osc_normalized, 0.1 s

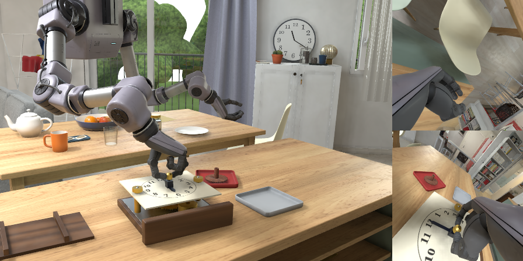R 549 -499 949, 3 1 -100, 79 62 3, 6, tips 14 31 108, 22 59 110, 5 45 63, -12 42 56, -28 40 51. L 558 308 998, 84 55 4, -3 -2 100, 17, tips 15 -31 124, 22 -62 125, 5 -63 125, -12 -63 121, -32 -64 109. Base. Camera 891 -1374 1301, -29 93 -23, 95 31 2

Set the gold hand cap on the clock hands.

[0.000, 0.000, 0.000, 0.000, 0.000, 0.000, 0.84, 0.000, -0.009, 0.000, 0.001, 0.015, 0.002, 0.000, 0.000, 0.000, 0.000, 0.000, 0.000, 0.000, 0.000, 0.000, 0.000, 0.000, 0.000, 0.000, 0.000, 0.000, 0.66, 0.000, 0.000, 0.000, 0.000, 0.000, 0.000, 0.000, 0.000, 0.000, 0.000, 0.000, 0.000, 0.000, 0.000, 0.000, 0.000, 0.000, 0.000]
